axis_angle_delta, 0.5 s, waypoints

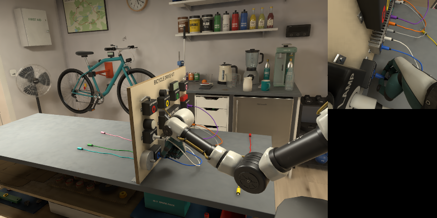R 630 -312 67, 40 45 -80, 9 -88 -46, 2, tips 19 34 106, 19 56 108, 7 45 63, -10 43 56, -22 42 51. Base. Camera 119 424 560, 54 -79 -29, -84 -55 -5

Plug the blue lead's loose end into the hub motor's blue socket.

position: 0.4 0.1 0.0; rotation: 0.09 -0.99 -0.07 0.1; gripper: 0.0; thumb: 0.2 1.3 -0.7; index: 0.3 -1.3 -0.9; middle: 0.0 0.0 0.0; ring: 0.0 -0.1 0.0; little: 0.0 0.0 0.0
base: 0.0 0.0 0.0
